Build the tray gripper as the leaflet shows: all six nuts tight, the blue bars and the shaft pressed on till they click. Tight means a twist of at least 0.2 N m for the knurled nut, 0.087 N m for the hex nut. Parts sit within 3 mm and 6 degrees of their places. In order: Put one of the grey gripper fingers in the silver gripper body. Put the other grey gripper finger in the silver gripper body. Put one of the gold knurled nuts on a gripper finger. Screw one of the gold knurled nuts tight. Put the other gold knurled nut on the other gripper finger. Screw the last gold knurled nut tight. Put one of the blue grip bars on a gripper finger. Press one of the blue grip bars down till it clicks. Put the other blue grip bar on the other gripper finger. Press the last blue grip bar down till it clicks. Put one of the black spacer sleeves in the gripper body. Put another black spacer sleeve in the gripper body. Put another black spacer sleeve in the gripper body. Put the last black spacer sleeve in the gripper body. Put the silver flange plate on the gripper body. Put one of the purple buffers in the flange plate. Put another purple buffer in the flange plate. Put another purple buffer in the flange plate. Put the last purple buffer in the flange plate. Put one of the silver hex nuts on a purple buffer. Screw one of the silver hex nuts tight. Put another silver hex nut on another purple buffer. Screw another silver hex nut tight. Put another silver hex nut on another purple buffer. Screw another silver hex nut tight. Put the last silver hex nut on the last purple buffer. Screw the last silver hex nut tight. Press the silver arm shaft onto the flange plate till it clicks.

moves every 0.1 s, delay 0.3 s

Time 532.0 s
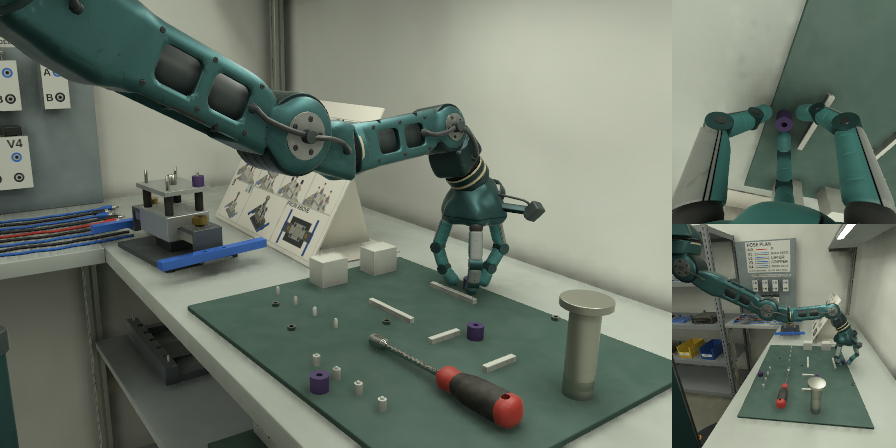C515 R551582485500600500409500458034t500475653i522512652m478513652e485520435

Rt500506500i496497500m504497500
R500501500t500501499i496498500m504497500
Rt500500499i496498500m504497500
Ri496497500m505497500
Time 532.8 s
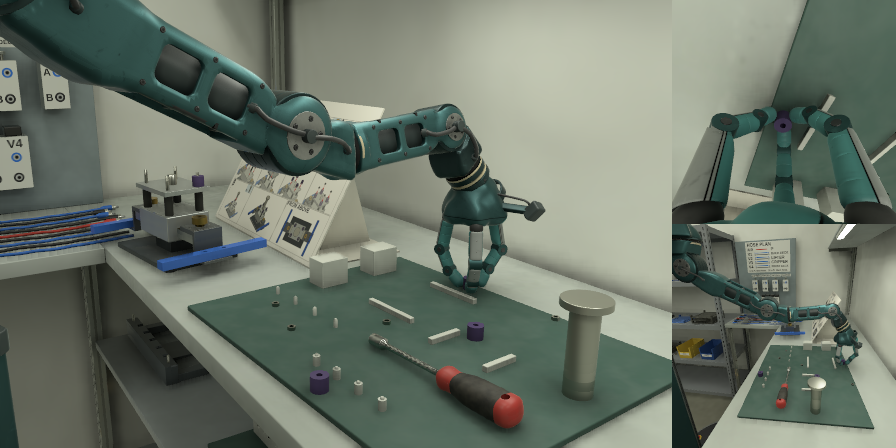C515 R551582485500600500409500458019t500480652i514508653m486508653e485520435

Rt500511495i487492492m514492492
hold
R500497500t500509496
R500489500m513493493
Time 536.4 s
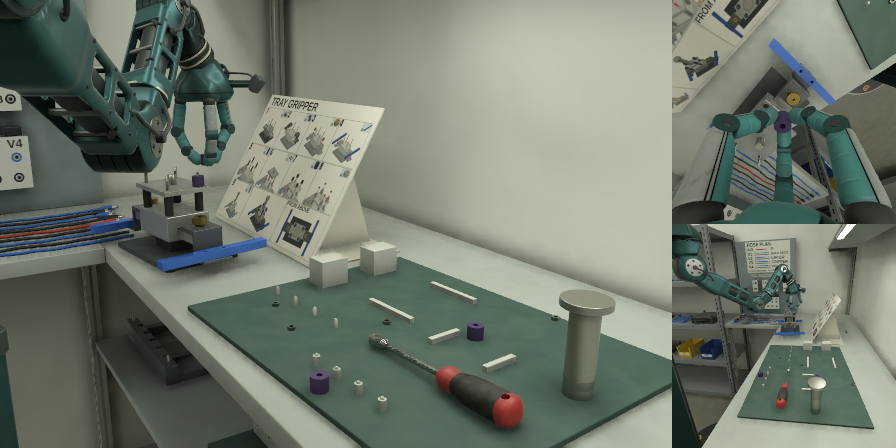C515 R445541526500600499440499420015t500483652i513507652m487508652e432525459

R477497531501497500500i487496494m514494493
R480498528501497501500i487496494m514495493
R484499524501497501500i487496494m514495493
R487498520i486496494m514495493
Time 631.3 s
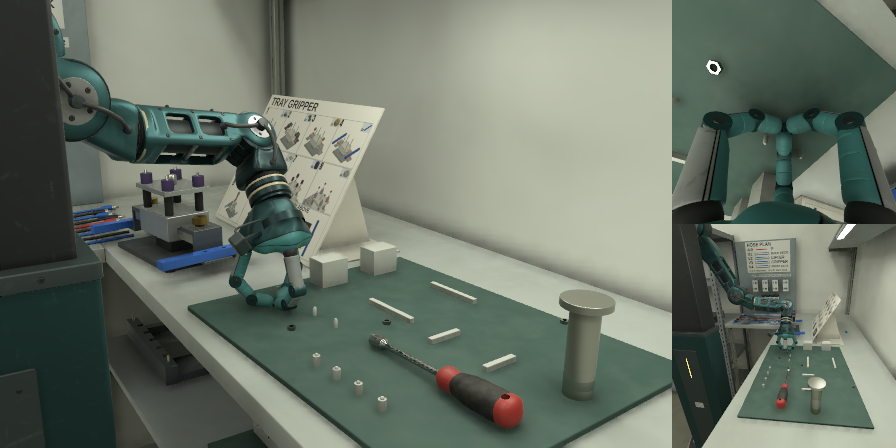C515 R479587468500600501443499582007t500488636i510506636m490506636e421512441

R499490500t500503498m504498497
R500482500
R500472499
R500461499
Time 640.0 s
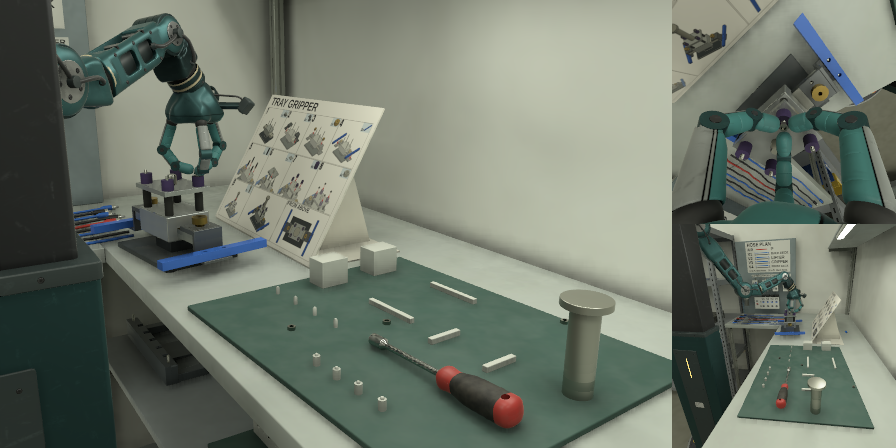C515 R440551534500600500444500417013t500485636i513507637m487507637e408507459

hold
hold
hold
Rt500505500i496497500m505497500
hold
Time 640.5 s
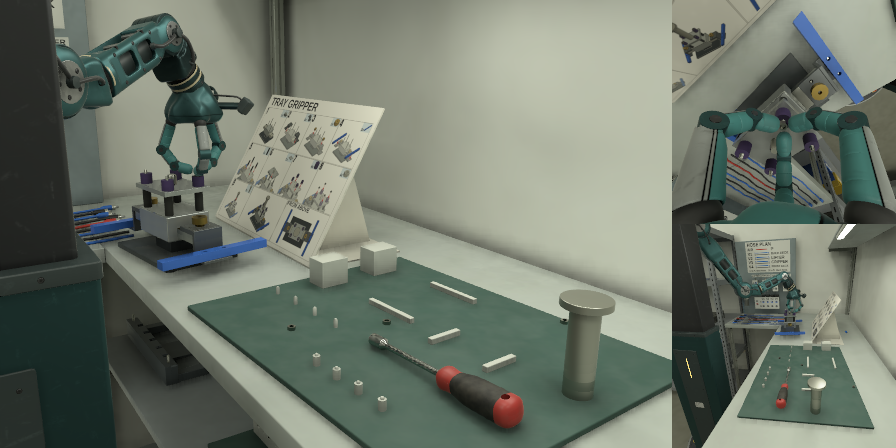C515 R439551534500600500444500417013t500485636i513507637m487507637e408508458

Rt500505500i495497500
R500500499t500499500i495497500m505497500
Rt500501499i498499499m502499499
R500501499500504500500t500503497i496498496m504498496
R500502500499523500500t500504497i496498495m504497495
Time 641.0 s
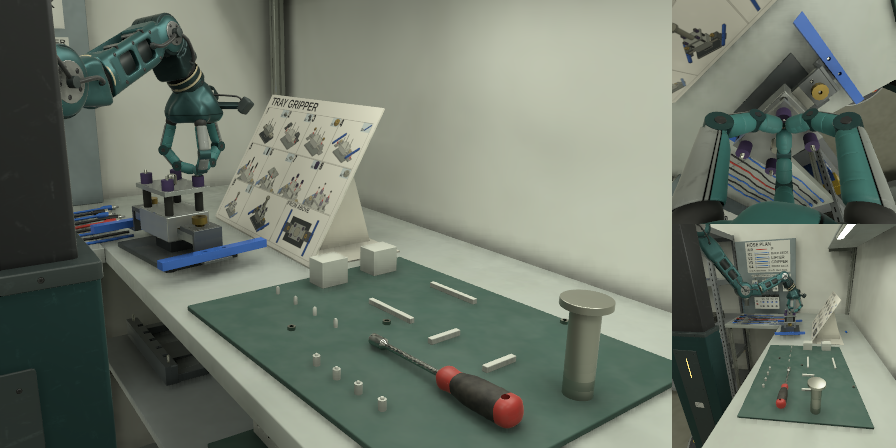C515 R440551534500600500444500417006t500489637i510506637m491505637e408507459

R500502500499544500500i496498496
R500501500500556500500t500504498i496498497m504497497
R500501499500559500500
R500501499499559500500
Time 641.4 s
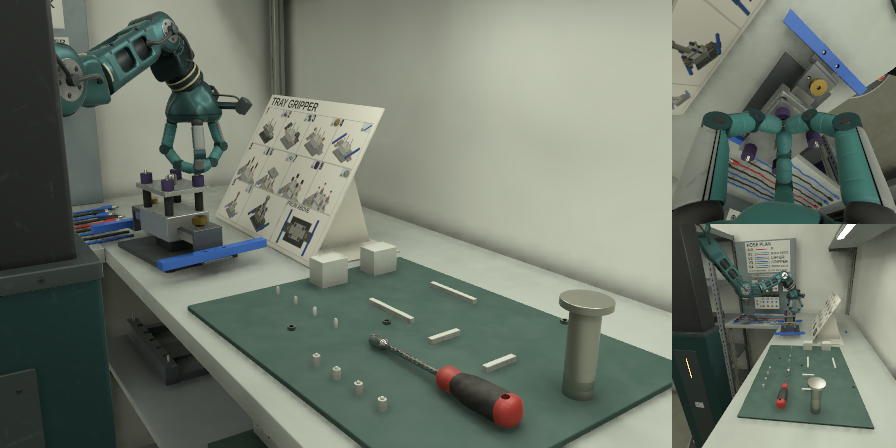C515 R439551534500600499428499431005t500488636i509505636m491505636e407507460

R500501499499559500500
R500501499499559500500
R500501499499558500500
R500501499499554500500
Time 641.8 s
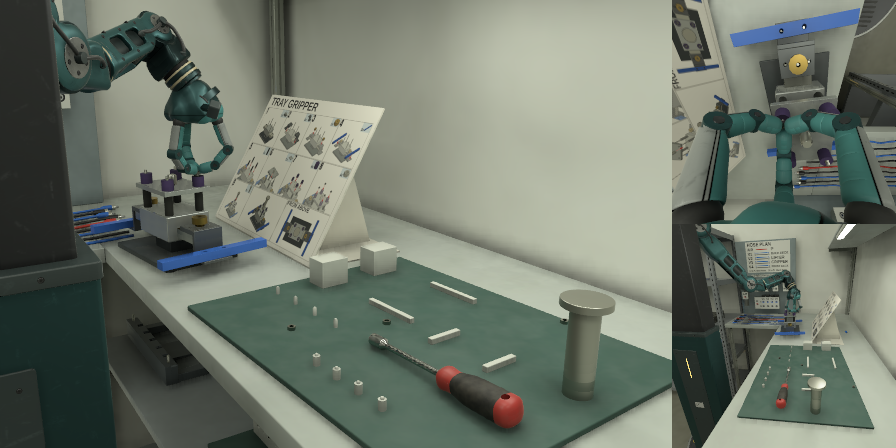C515 R439551534499600500400499507005t500488636i509505636m491505637e406500469

R500501499499549500500
R500501498499537500500
R500501498500519500500
hold
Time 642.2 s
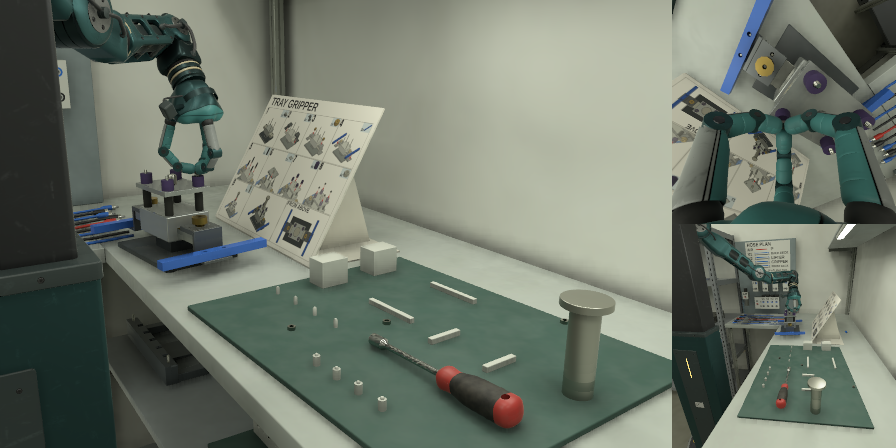C515 R440551534500600500435500576005t500488636i509505636m491505637e410486483

R499501498500500501500
hold
Ri497499498
Ri497499498
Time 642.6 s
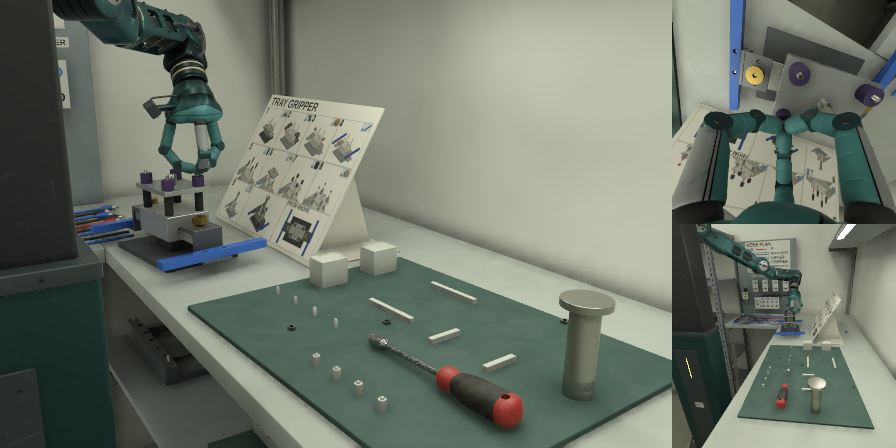C515 R440551534501600500457500590005t500489636i509505636m491505637e414477488

Rt500502499i498499499m503498498
Rt500500499i499500500m501500500
R500501499500489500500t500499500i501501500m499500500
R500501499501471500500t500498500i502501500m499501500
R499501500501457501500t500497501i503501500m498501500
R499501500501448500500t500496500i503502500m497502500
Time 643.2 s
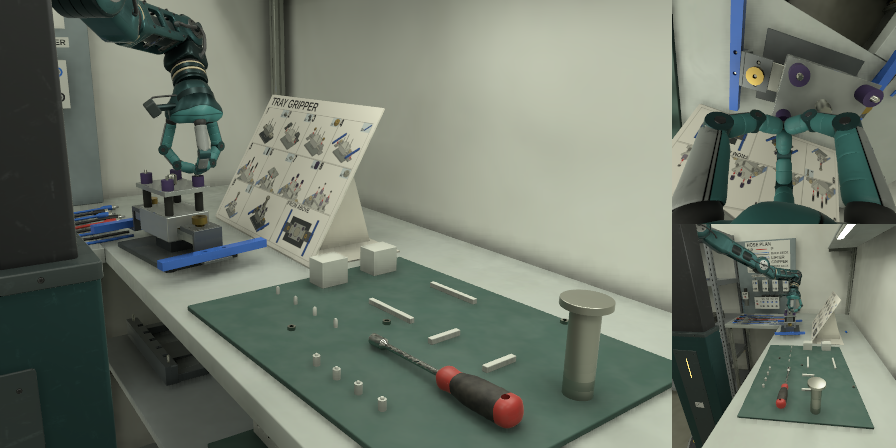C515 R440551534500600500457500590005t500489636i509505636m490506637e414476489

R499501500501443500500t500498500
R500500500501441500500
R500499500501441499500
R501500500501442499500
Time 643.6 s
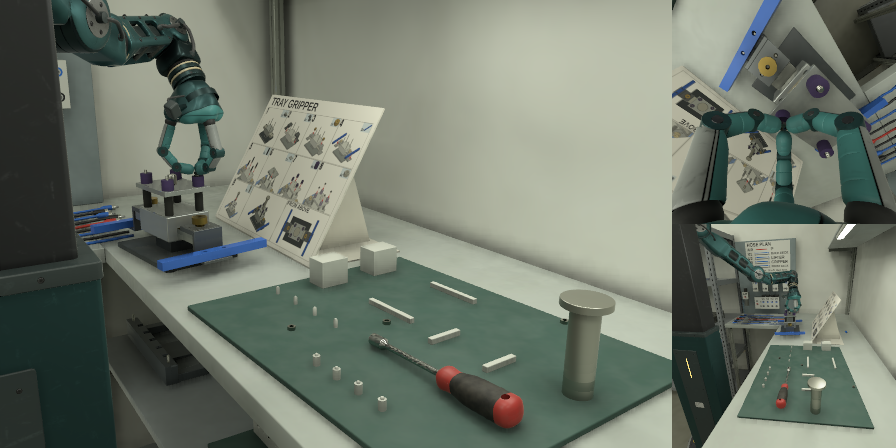C515 R439551534499600500417499556010t500486636i511506636m488507637e409490480

R501500499501442500500t500499500
R501500499501441500500
R500500500501445499500
R501500501501465499500
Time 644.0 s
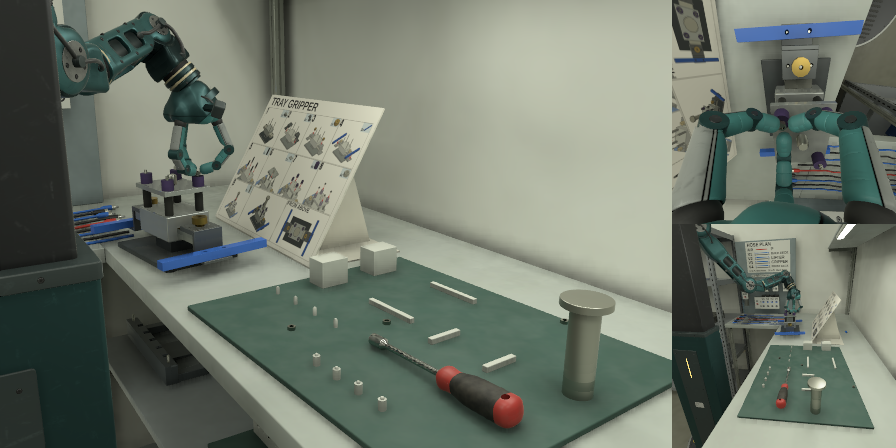C515 R439551534499600499403499476013t500486636i513507637m487508637e406503467

R501499501501486500500
R500500500
hold
hold
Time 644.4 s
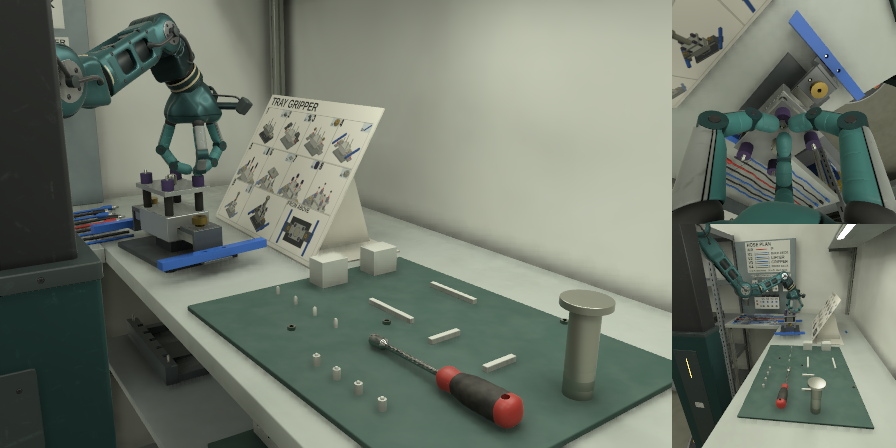C515 R439551534500600500442500418014t500485636i513507637m487508637e408507459

hold
R500500499t500505500i496497500m505497499
hold
Ri496497500
Rt500499500i495497500m504497500
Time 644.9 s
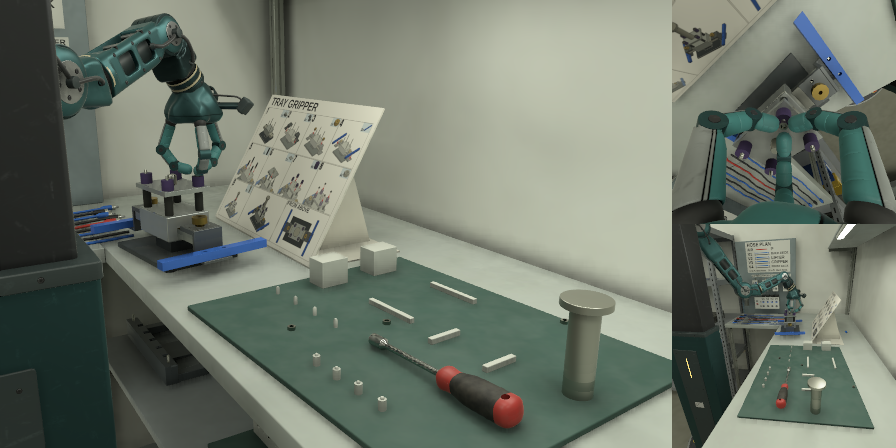C515 R439551534500600500444500417014t500485636i513507637m487508637e408508458

Ri499500500m504498500
R499501500500505500500t500501499i498499498m501499499
R499502500499524500500t500504498i496498496m504498496
R500501500499544500500i495497496
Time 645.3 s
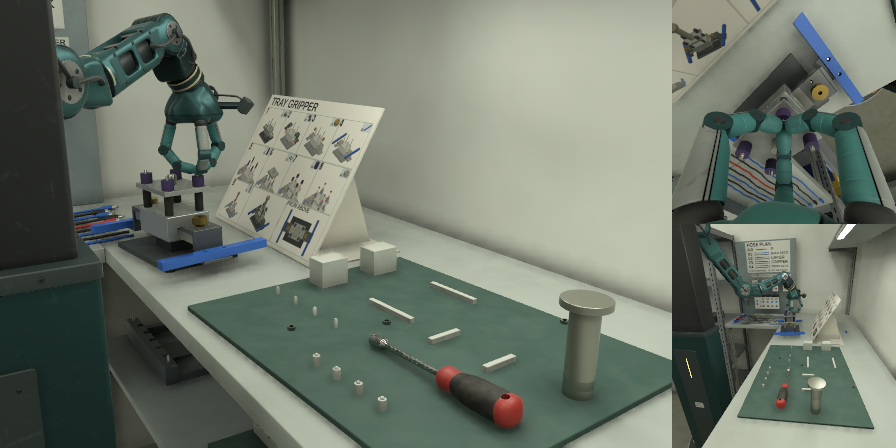C515 R440551534500600500444500417005t500488636i509505637m491505636e408508458

R500501500500555500500i496498497m503498497
R500501500500558500500
R500501500499559500500m504498497
R500501499499559500500
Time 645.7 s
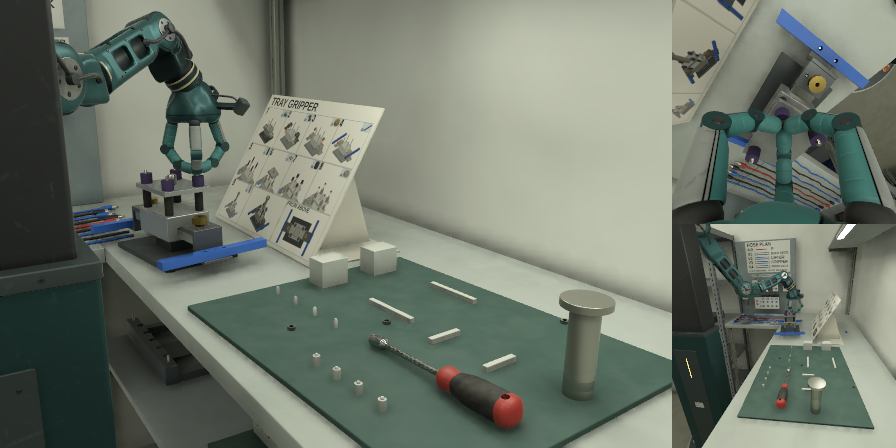C515 R439551534499600500421499438005t500487636i508505636m492505636e407506461

R500501499499559500500
R500501499499557500500
R500501499499554500500
R500501499499550500500
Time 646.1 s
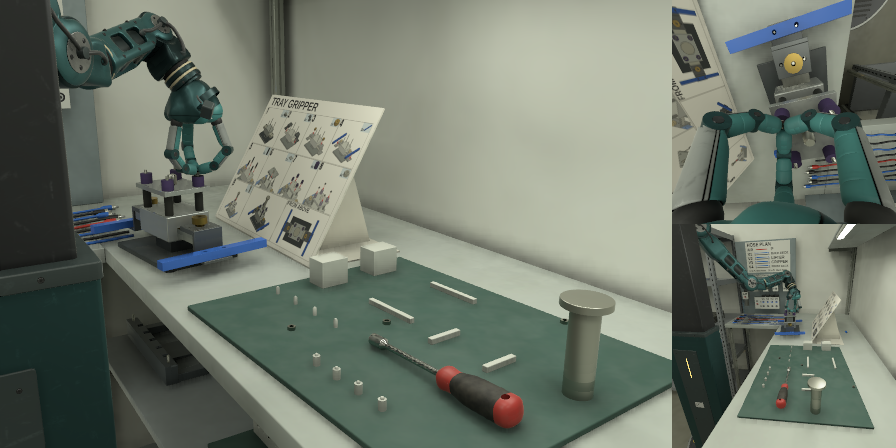C515 R439551534499600500402499518005t500488636i508505636m491505636e407497473

R500500498500537500500
R500500498500519500500
hold
hold
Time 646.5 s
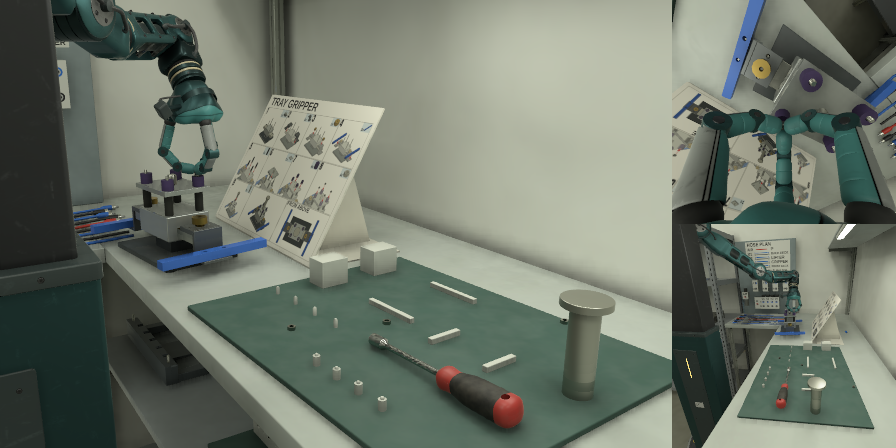C515 R439551534500600500442500581005t500488636i508505636m491505636e412481486

hold
Rt500501499i498499499m503499499
R500501499500496501500t500499500i500500501m501500500
R500501499500481501500i501501500m499500500
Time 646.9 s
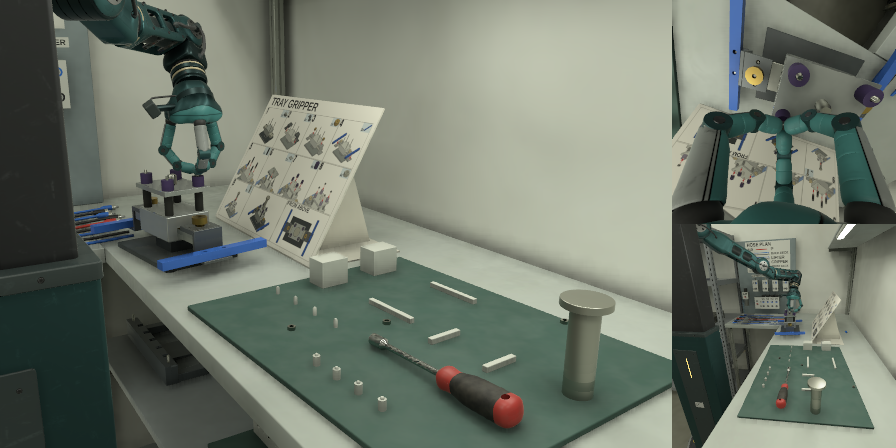C515 R439551534500600500457500590005t500489636i508505636m490506637e414476488

R500501499500464500500t500498500i502501500m498501500
R500501499501452500500t500497500i502501499m498501500
R499501500501445500500i502501500m498501500
R500501500501441500500i502501500m498501500
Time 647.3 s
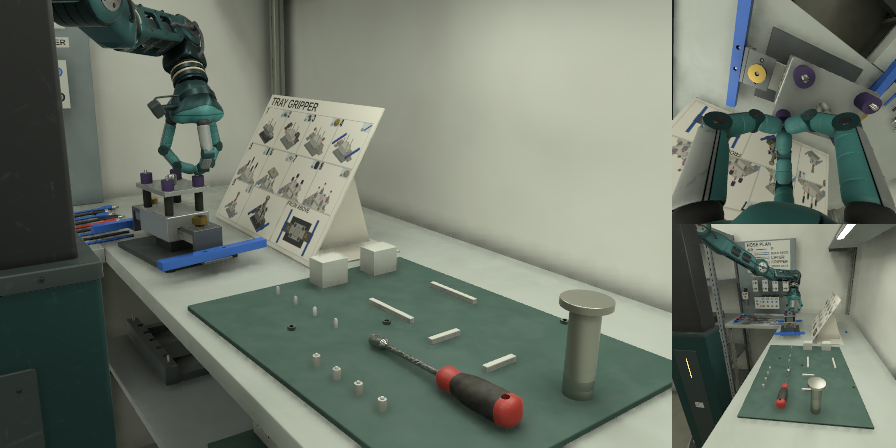C515 R440551534499600500443500582006t500488636i509505637m490506637e413479487

R500500500501440499500i502501500
R500500499501441499500i502501500
R500500499501441499500
R501500500501441500500
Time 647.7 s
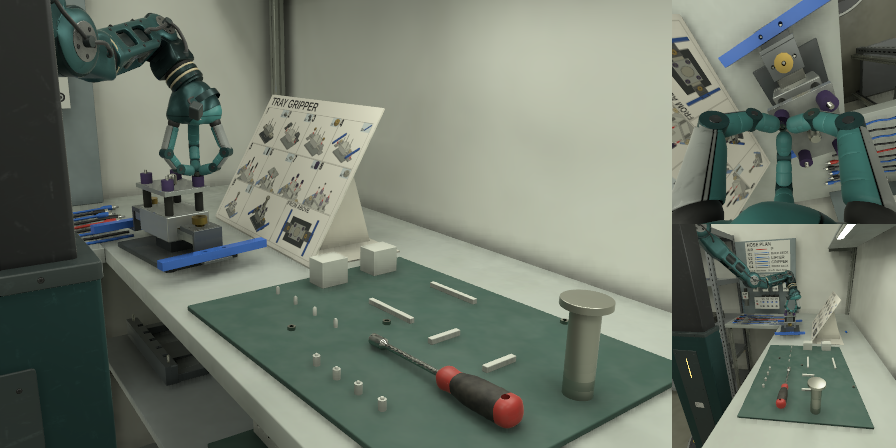C515 R439551534499600499402499518011t500485636i511506636m487507637e407495475

R501500500501442500500
R501499500501455500500
R501499500501477500500
R501500500501493500500
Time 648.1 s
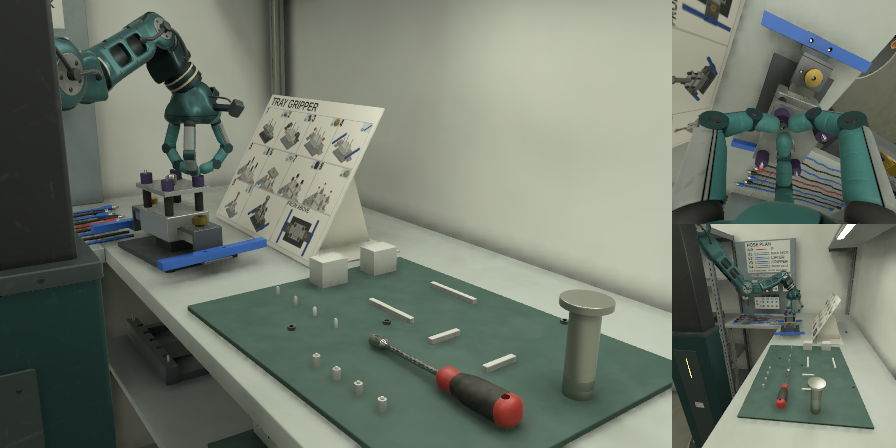C515 R439551534499600499421499438013t500485636i513507636m487508637e406505463

hold
hold
R499500500t500505501i496498500m505497500
hold
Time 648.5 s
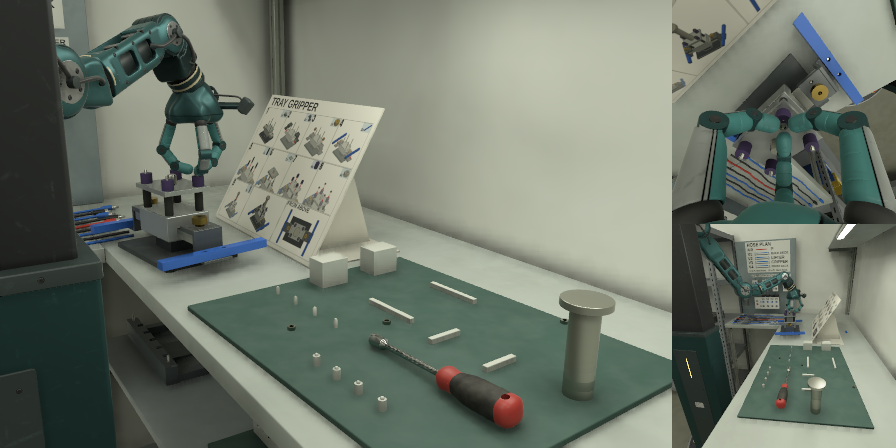C515 R440551534500600500444500417013t500485636i513507636m487508637e408507458

Ri496498500
Rt500499500i496497500m505497500
Rt500501499i499500500m501499499
R499501499499504500500t500503498i497498498m504498497
R500502499499523500500t500505497i496498496m505497495
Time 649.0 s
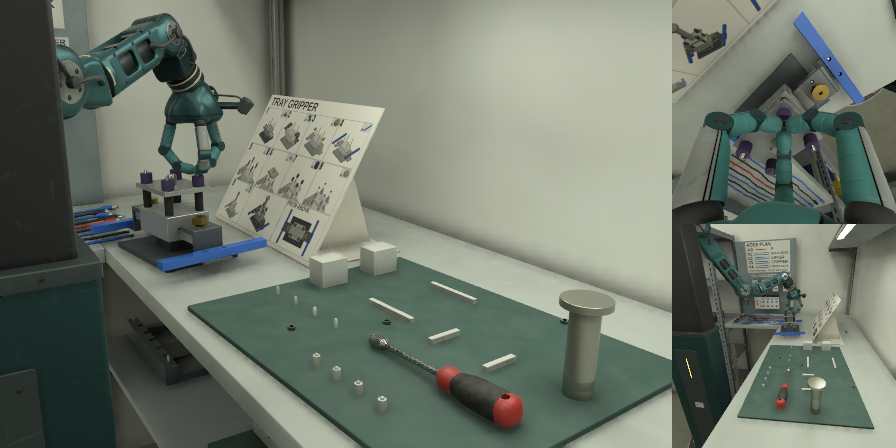C515 R440551534500600500444500417005t500489637i510506637m491505637e408508458

R500502499499544500500
R500502499500556500500
R500501499500559500500m504497497
R500501499499560500500
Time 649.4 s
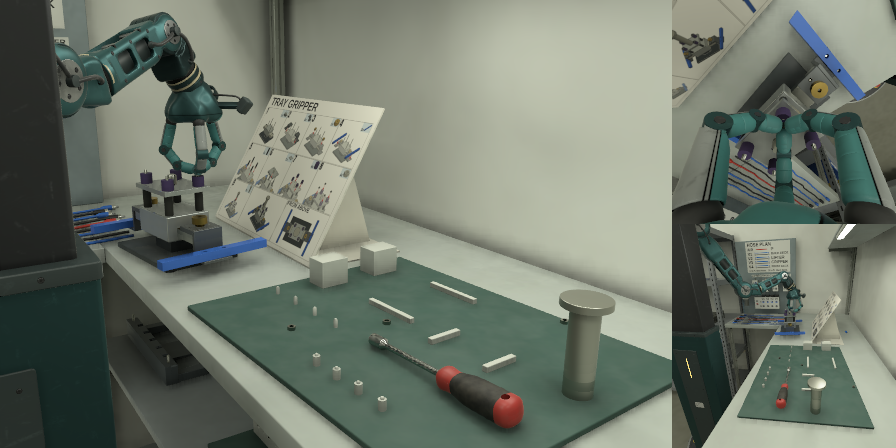C515 R439551534500600500434500425005t500488637i509505637m492505637e407507460

R500501499499560500500
R500501499499559500500
R500501499499558500500
R500501498499554500500
